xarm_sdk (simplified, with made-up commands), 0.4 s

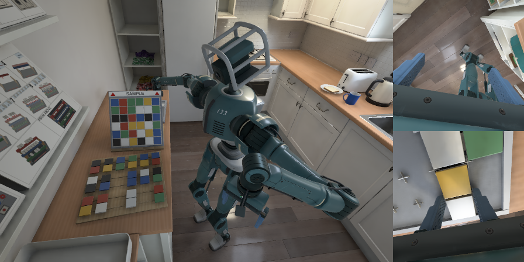R 124 -769 33, -2 -1 -100, -43 -90 1, 48. L 271 401 296, 0 0 -100, 34 -94 0, 110. Base. Camera 575 602 876, -41 -67 -62, -87 49 4
right.set_servo_cartesian([123.8, -768.7, 33.1, 179.2, 0.6, -25.7])
right.set_gripper_position(374)
left.set_servo_cartesian([271.4, 401.2, 295.5, -179.8, 0.1, 20.1])
left.set_gripper_position(850)
base.move(0.0, 0.0, 0.0)

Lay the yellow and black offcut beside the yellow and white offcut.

right.set_servo_cartesian([124.1, -768.3, 33.5, 179.2, 0.6, -25.7])
right.set_gripper_position(441)
left.set_servo_cartesian([271.1, 401.2, 295.5, -179.8, 0.0, 20.1])
